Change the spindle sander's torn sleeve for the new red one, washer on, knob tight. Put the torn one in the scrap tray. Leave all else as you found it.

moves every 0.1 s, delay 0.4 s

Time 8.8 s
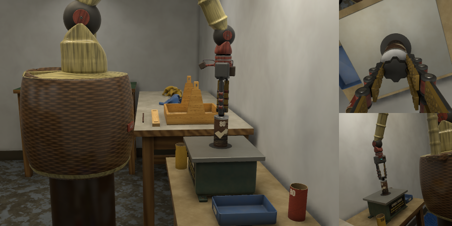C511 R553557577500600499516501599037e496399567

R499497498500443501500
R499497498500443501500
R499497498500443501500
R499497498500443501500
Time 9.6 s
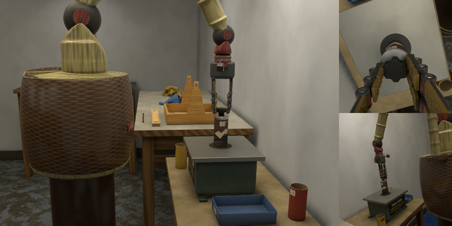C511 R553557577501600500401501511037e495399567

R500497498500443501500
R500497498500443501500
R500497498500447501500
R500497499500466500500
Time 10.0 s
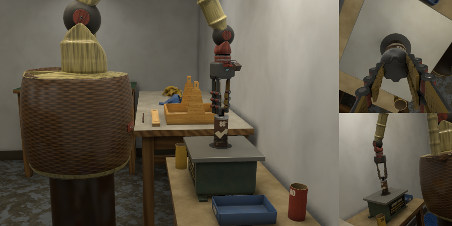C511 R553557577501600500423501436037e495399567

R500497499500486500500
hold
hold
R500498499500501500514
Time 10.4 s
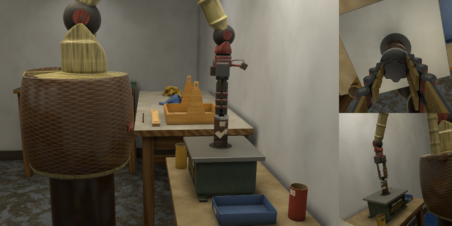C511 R553556577500600500489500401037e496399567

R500499499
hold
R500499499500502500500
R500499499500512500500
R498499499500525500500
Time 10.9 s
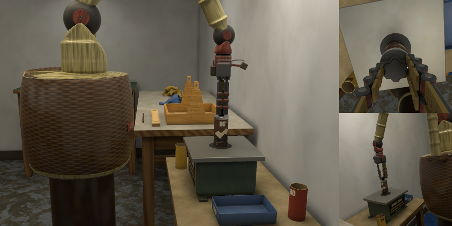C511 R553556577500600500494500400037e496399567

R497498499500541500500
R497498499500552500500
R498498499499558500500
R499499499499559500500
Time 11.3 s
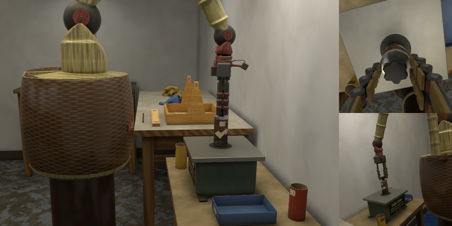C511 R554557576500600500483500401051e496400567

R499499499500559500500
R499499499500558500500
R499498499500558500500
R498498500500559500500
